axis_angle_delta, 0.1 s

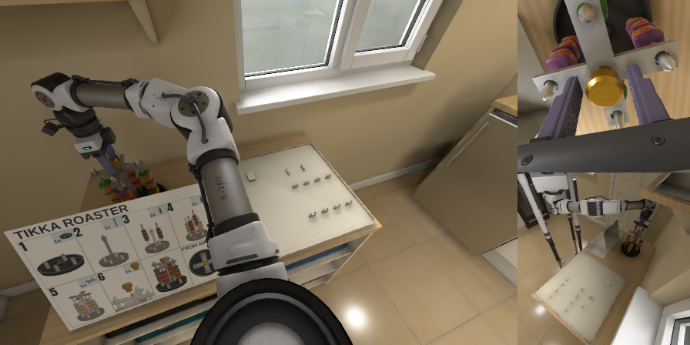R 617 511 228, 1 0 -100, 89 46 1, 44. Base. Head 8 47. Camera 249 11 655, 67 10 -73, 14 -99 0

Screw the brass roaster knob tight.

position: 0.0 0.0 0.0; rotation: 0.00 0.00 1.00 21.5
base: 0.0 0.0 0.0
